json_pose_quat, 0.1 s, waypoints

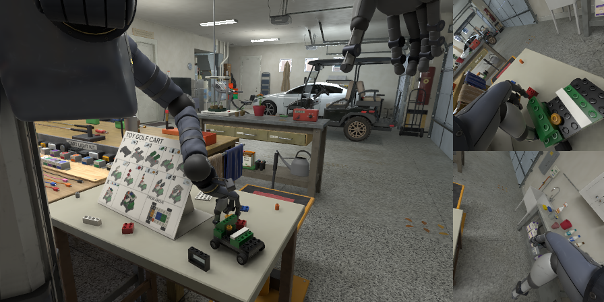R 442 -316 484, 0 0 -100, 100 0 0, 96, tips 15 -12 123, 21 106 124, 4 106 125, -13 107 122, -28 104 102. L 384 75 45, 0 1 -100, -92 -40 0, 49, tips 15 -3 124, 15 -90 125, 7 -44 74, -10 -41 65, -21 -40 59. Base. Camera 83 -595 458, 39 89 -25, 92 -40 1
{"right": {"position": [0.442, -0.316, 0.484], "rotation": [0.000, -0.707, -0.707, 0.000], "gripper": 0.096, "thumb": [0.015, -0.012, 0.123], "index": [0.021, 0.106, 0.124], "middle": [0.004, 0.106, 0.125], "ring": [-0.013, 0.107, 0.122], "little": [-0.028, 0.104, 0.102]}, "left": {"position": [0.384, 0.075, 0.045], "rotation": [0.004, -0.835, 0.550, 0.001], "gripper": 0.049, "thumb": [0.015, -0.003, 0.124], "index": [0.015, -0.090, 0.125], "middle": [0.007, -0.044, 0.074], "ring": [-0.010, -0.041, 0.065], "little": [-0.021, -0.040, 0.059]}, "base": [0.000, 0.000, 0.000]}

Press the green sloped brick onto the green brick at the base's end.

{"right": {"position": [0.442, -0.316, 0.485]}, "left": {"position": [0.384, 0.075, 0.053], "rotation": [0.001, -0.835, 0.550, 0.001], "gripper": 0.050, "thumb": [0.015, -0.002, 0.124], "middle": [0.007, -0.044, 0.073], "little": [-0.022, -0.040, 0.058]}}
